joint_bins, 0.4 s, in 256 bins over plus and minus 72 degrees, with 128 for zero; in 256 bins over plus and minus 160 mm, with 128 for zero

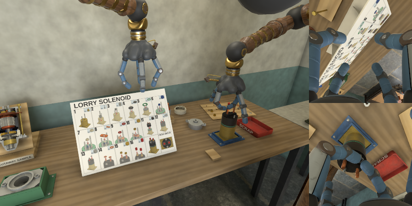R joints 29 82 -116 127 -112 75 13, 437 -27 151, 0 0 -100, 1 -100 0, 7, tips 0 -13 163, 122 0 174, 0 13 163, -122 0 174. L joints 78 98 -99 129 -90 78 -49, 505 384 319, 0 0 -100, -17 -99 0, 83, tips 0 51 179, 52 0 179, 0 -51 178, -52 0 179. Torso joints 457. Base. Camera -191 553 569, 86 -28 -43, -32 -95 -3

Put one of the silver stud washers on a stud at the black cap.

128 127 127 127 127 128 128 0 128 128 128 128 128 128 128 128 128 128 128 128 128 128 128 128 128 128 128 109 128 128 128 128 128 128 128 128 128 128 128 128 128 128 128 128
